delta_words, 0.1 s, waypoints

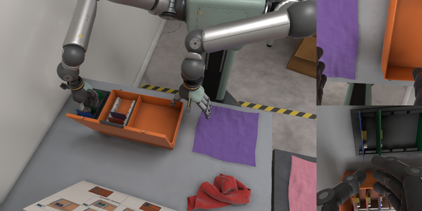R -381 787 540, -1 100 0, 27 1 96, 8, tips 0 -14 145, 23 12 146, 0 12 147, -23 12 147. L 66 741 478, 0 100 0, -96 0 29, 126, tips 0 76 145, 23 -74 147, 0 -74 147, -23 -74 147. Base. Camera 896, -7 83 55, 100 9 0

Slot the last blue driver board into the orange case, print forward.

R left 13 down 1 away 2 tipaway 0 open 1t500500500i500500500m500500500r500500500 L right 1 tipaway 0 B500500500
